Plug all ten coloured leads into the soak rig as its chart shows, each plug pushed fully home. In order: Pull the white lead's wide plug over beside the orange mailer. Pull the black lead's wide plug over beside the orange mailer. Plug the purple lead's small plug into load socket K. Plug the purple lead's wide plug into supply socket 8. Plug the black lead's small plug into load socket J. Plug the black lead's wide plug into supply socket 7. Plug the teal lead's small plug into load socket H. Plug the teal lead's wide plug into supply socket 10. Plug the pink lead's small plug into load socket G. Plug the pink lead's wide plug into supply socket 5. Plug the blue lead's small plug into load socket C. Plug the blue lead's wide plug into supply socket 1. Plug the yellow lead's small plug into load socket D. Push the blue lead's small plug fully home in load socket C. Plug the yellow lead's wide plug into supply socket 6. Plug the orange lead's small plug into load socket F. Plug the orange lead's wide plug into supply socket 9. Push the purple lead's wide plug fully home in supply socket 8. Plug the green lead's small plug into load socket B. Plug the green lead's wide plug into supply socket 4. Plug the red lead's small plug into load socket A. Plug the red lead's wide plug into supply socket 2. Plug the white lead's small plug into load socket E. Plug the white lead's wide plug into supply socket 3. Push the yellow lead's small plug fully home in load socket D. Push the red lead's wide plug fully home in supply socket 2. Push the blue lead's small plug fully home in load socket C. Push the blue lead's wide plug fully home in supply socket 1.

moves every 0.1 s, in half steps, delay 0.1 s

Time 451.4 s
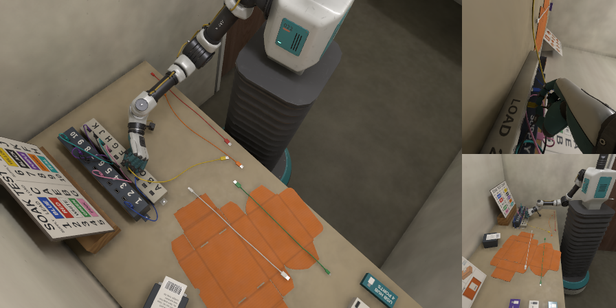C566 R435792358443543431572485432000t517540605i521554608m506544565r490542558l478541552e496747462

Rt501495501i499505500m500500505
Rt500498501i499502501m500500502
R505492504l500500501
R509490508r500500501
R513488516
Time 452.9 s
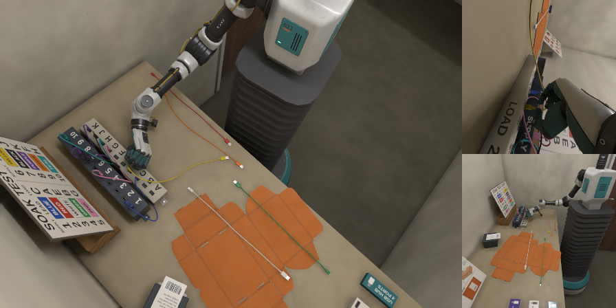C566 R438790361442543431572487432002t518534607i518559608m506544574r490540566l479539559e499748467

R528496475514506519500
R528496475514506519500
R527498477514506519500
R527498479515504520500
R527496479514504519500
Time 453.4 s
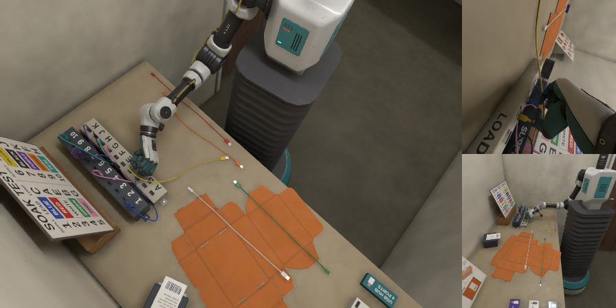C566 R443790355433541438570505428002t518534607i518559608m506544574r490540566l479539559e510753460

R518494484510504513500
hold
hold
hold
hold
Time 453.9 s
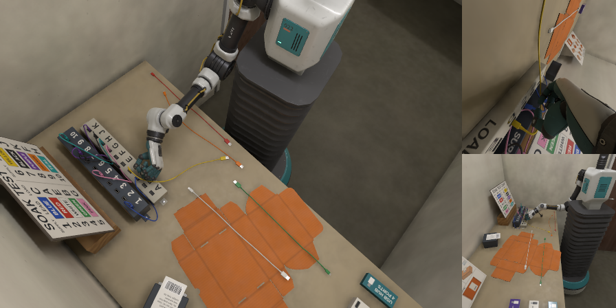C566 R446790352428539442567516428002t518534607i518559608m506544574r490540566l479539559e517754455

hold
R503498499
R503500499
hold
hold
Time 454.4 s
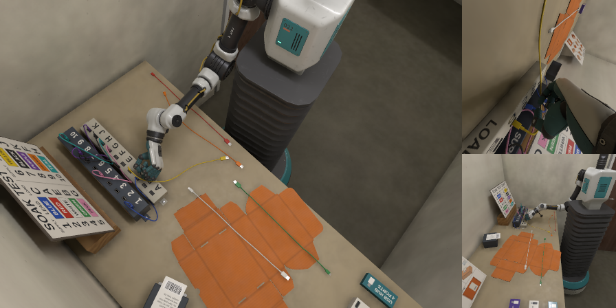C566 R446790352428539442567516428002t518534607i518559608m506544574r490540566l479539559e517754455

hold
R498500495505498504500
R493502491508498508500
R490502487506498507500
R490502487
R490502489
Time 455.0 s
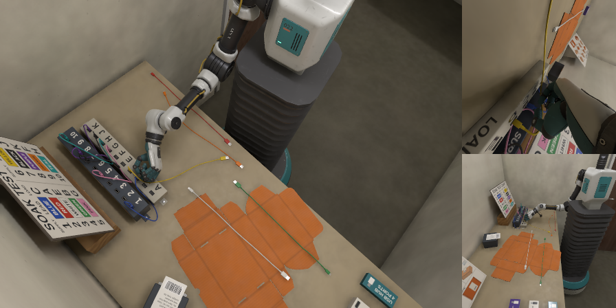C566 R445791351428539443567520429002t518534607i518559608m506544574r490540566l479539559e516753453

R492500492
R497500497
R501498498i500500499
hold
hold
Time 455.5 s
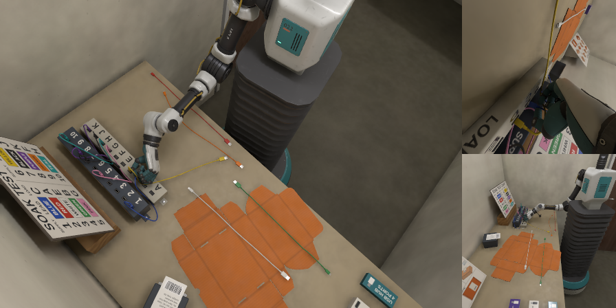C566 R443792349428539443567520429002t518534607i518559608m506544574r490540566l479539559e514753451

Rt500504500i500496500
hold
Rt500504500i500496501
Rt500497500i501495500
Rt500497500i501495500
Ri501495499
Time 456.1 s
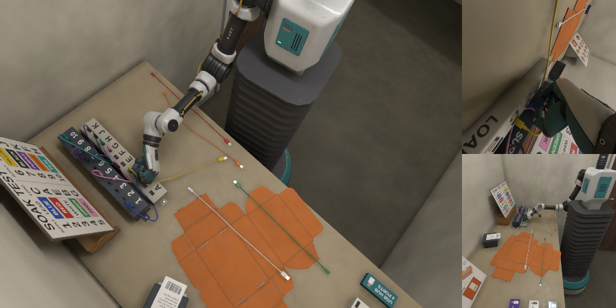C566 R443791349428539443567520429000t517538607i519555608m506544574r490540566l479539559e514753451

Ri500495499
Rt500501499i500499499
Rt500505498i500497498m500500499r500500499l500501499
Rm500500497r500500497l501500498
Rl501500497
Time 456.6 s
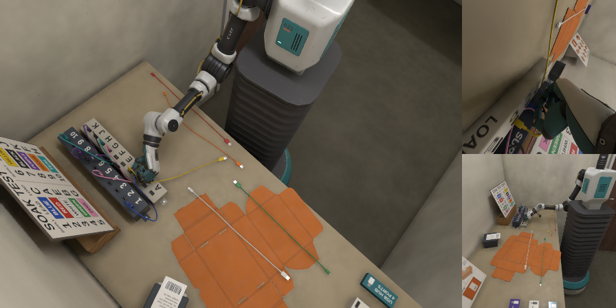C566 R443791349428539443567520429000t517535606i519551608m506544574r490540566l479539559e514753451

Rm500500497r500500497l501500497
Rm500500497r500500497
Rm500500497l500501498
R501496503495500496500t501504498i501496498m500500497r500501497
R502498505491500492500m500500497l500501498
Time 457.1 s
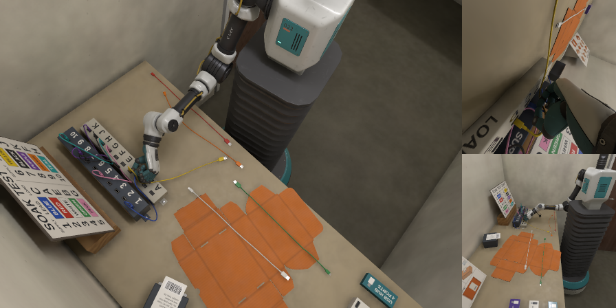C566 R443791349428539443567520429000t517536606i519551608m507544569r490540561l479539555e514753451

R501498507488500488500m500500497r500501498
R501498507487500486500t501505498i501495497r499501498l500501498
R501498507488500486500t501506497i501494496m500501498r499501498l500501498
R501500507490500487500t501507497i501493496m500501498r500501498
R501506507492498492500t501508496i501492495r500501498
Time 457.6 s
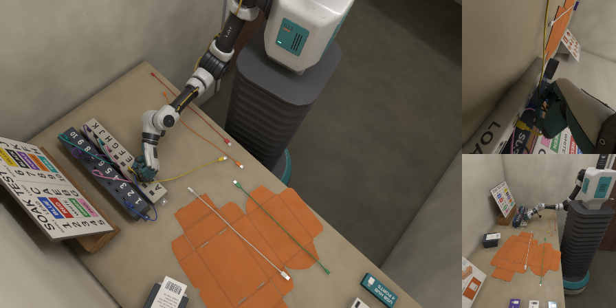C566 R443791350431540439568507427000t517537606i520551608m507544565r490542558l479541553e511752454

R504510506t501509496m500500498l500501499
R504516506i501491494
R502522510r500501499
R500526511i499490493
R500528511
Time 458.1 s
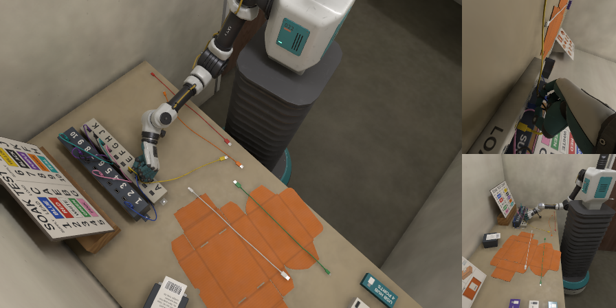C566 R444791350433539437569502428000t518538606i521552609m507545563r490543556l478542551e510752456

R501530509
R503530508
R503530508505500498500
hold
hold
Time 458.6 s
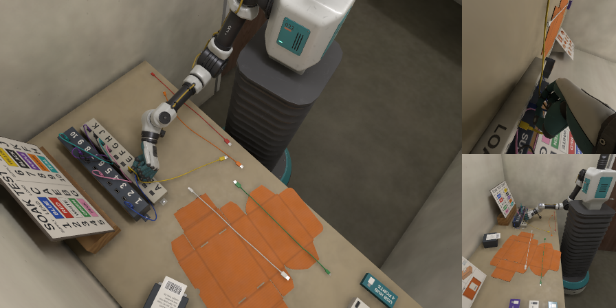C566 R443792351433538437569502427000t517538606i520552608m507545562r490543556l478542551e509752456

hold
R504522506
R504514506
R503504503
R504498502
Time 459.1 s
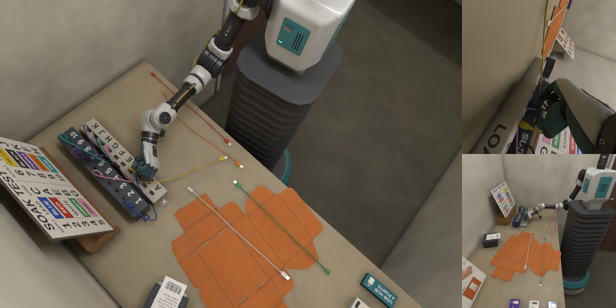C566 R443792351433539437569502427000t517538606i520552609m507545562r490543556l478542551e509752456

R504496502
R504494502
R504492502
hold
hold
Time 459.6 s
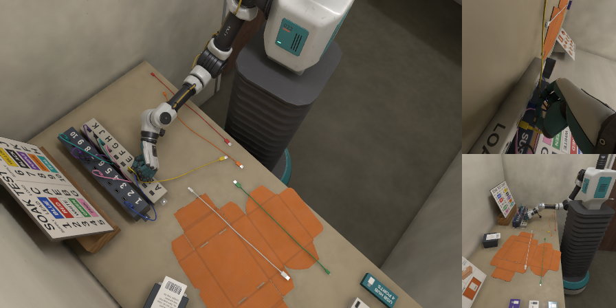C566 R443792351433541438569502428000t517538606i520552609m507545562r490543556l478542551e510752456

hold
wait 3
R502496501
R502498501
Rt501506497i501493495m500500503r500499502l501499501
Rt501501498i500501497m500499506r500497504l501498505
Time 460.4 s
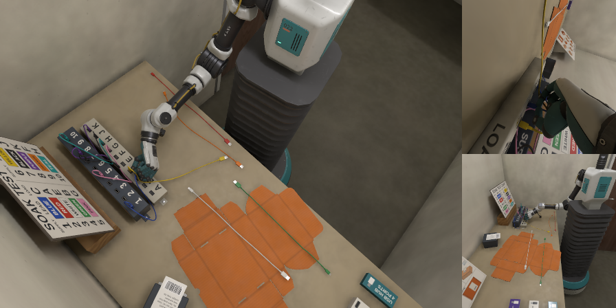C566 R443792351433541438569502428000t517538606i520552609m507545562r490543556l478542551e510752456

Rt501497500i499506499m500497509r500498508
Rt500497500i498507499m500499508r500499505
Rt500497501m499500506r500500503
Ri499504500r500500502l500500502
Ri500501500
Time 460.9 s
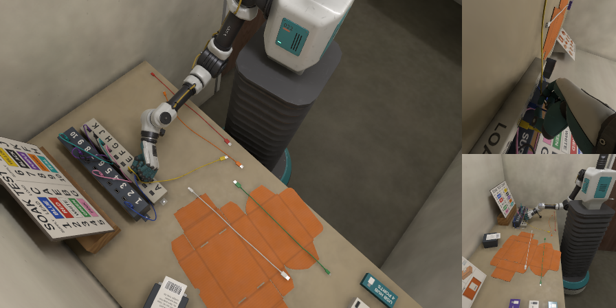C566 R443792351433541438569503428000t518535606i519559608m507543573r490541563l479540556e510752456

R504496500r500500502
R507494503i500499500r500500502l500500501
R513492510
R521488518l500499501
R525486522
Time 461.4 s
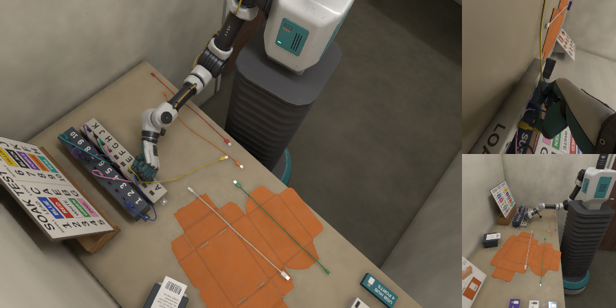C566 R444792352433541438569503428002t518535607i519559608m506543574r490541566l479540558e511753457

R522488516
R512492507l500500501
hold
hold
R506482527504502495500t500499500i500501500
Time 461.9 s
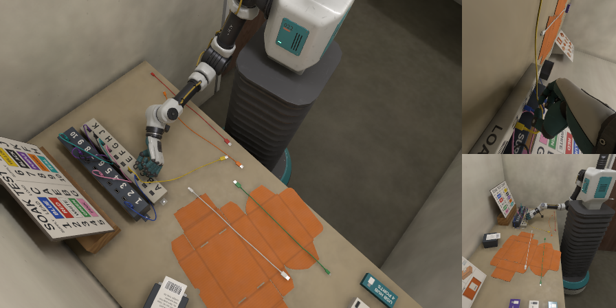C566 R447790355433541438569503428002t518535607i519559608m506543574r490541566l478539559e514754461

R511466555507502488500
R523450579513502480500
R531446581515504476500
R539452571519506471500
R545460558521506466500
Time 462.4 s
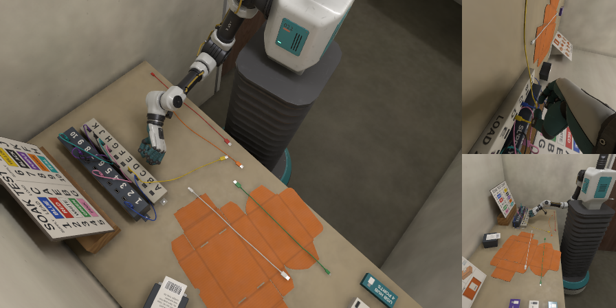C566 R451783367437552442568500427003t518534607i519560608m506543574r490541566l478539560e513753473

R545472543522508464500
R542484533522508464500
R539498526524510465500
R536506518524510465500
R534512508524512465500
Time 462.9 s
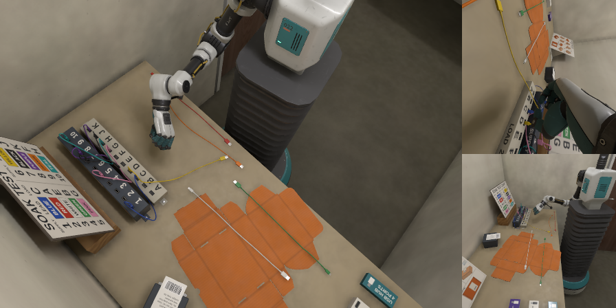C566 R461779379452576457563495422003t518534607i519560608m506543574r490541566l478539560e512752481

R533518503524512465500
R536522498524512465500
R539524495522512464500
R543524490523510462500
R545524487523510462500
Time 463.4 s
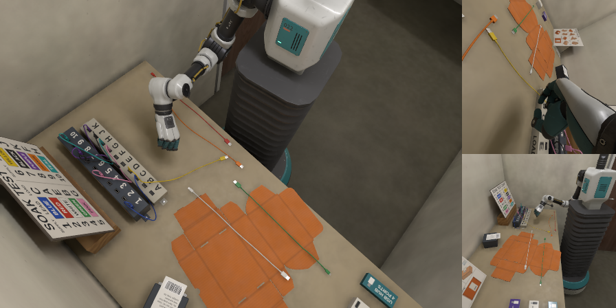C566 R470784381473593476553494415003t518534607i519560608m506543574r490541566l478539560e514754473

R549520482524508465500
R552516481524506465500
R556510481524504465500
R556506481524504465500
R561502480526504465500
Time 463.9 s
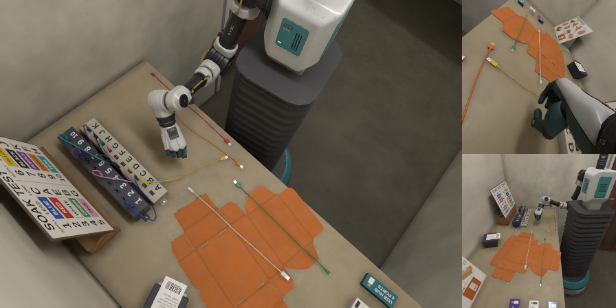C566 R482789378501600495546495411003t518534607i519560608m506543574r490541566l478539560e517755461

R556498481524502469500
R540496487518500479500
hold
hold
hold
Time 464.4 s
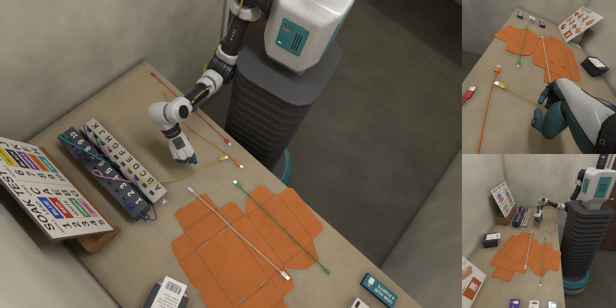C566 R493790375521597511544500410003t518534607i519560608m506543574r490541566l478539560e519754450

hold
hold
B498503500
B493510499
B485521497
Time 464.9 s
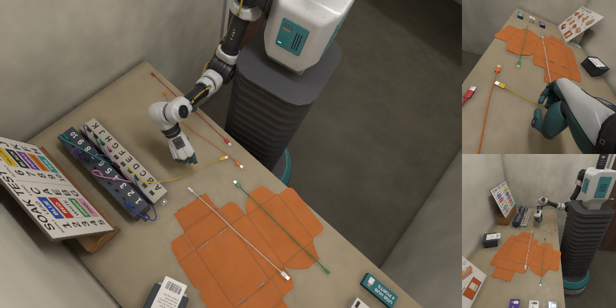C566 R493790375521597511544500410003t518534607i519560608m506543574r490541566l478539560e520754450

B479530496
B475537495
B474538495
B475535495
B480528496
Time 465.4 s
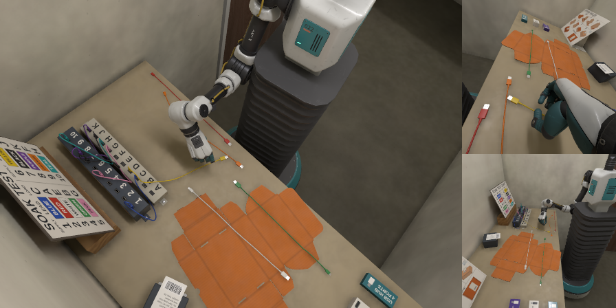C566 R511790377521597510543500410003t518534607i519560608m506543574r490541566l478539560e539754452

B487518498
hold
hold
hold
hold
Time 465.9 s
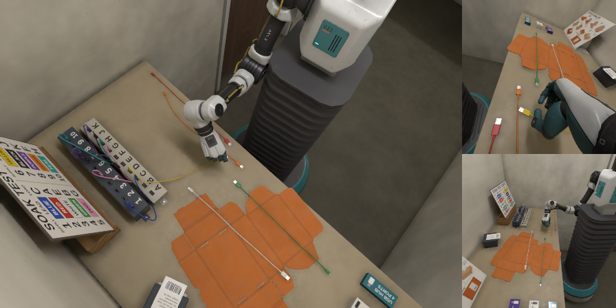C566 R520790378521597510542500409003t518534607i519560608m506543574r490541566l478539560e548754453

hold
hold
hold
hold
hold
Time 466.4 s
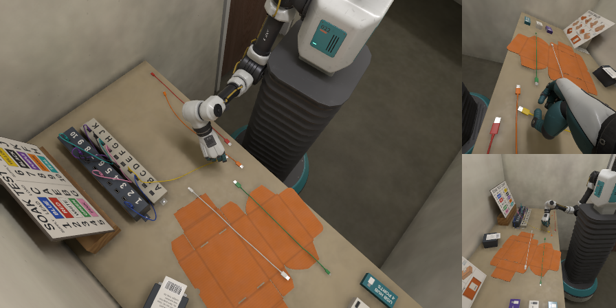C566 R520790378521597510542500409003t518534607i519560608m506543574r490541566l478539560e548754453

R501520498
R503542497500502500500
R506554496
R505550498500502500500
R504532500
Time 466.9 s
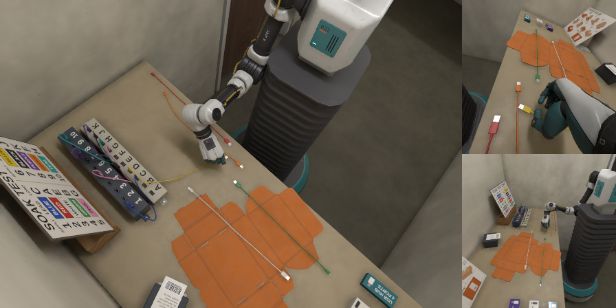C566 R520796378522597510542500409003t518534607i519560608m506543574r490541566l478539560e549754453

hold
hold
hold
R501504498
R501512498500502500500
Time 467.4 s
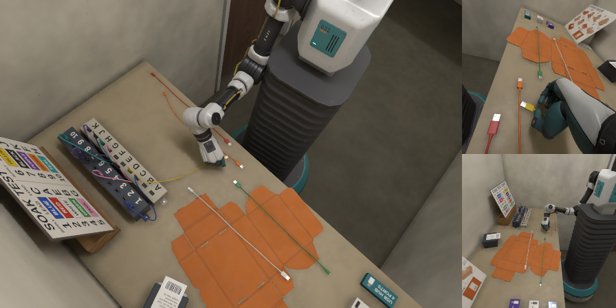C566 R520800378522597510541500409003t518534607i519560608m506543574r490541566l478539560e549754453

R501518498
R501520498
R502518501
R502518501
R502514501
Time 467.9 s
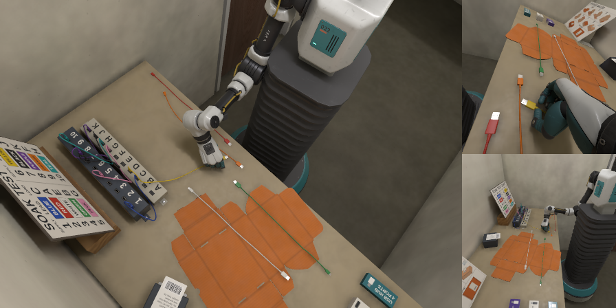C566 R520805377522597510541500409003t518534607i519560608m506543574r490541566l478539560e549754452

R503512499
R503508499
R501506498
R500506500
R502504501i499500500
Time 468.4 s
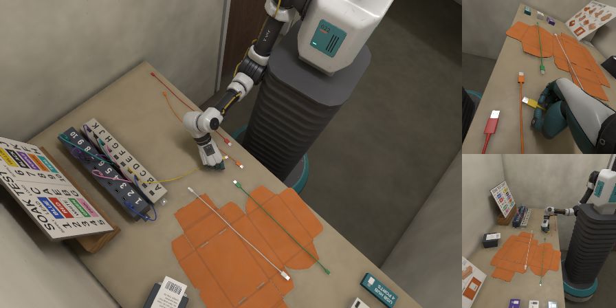C566 R520808377522597510541500409003t518534606i519560607m506543574r490541566l478539560e549754452

R502504501t499499501
Rt499504501i500496501
hold
Ri500496501
Ri500495500
Rt500501500
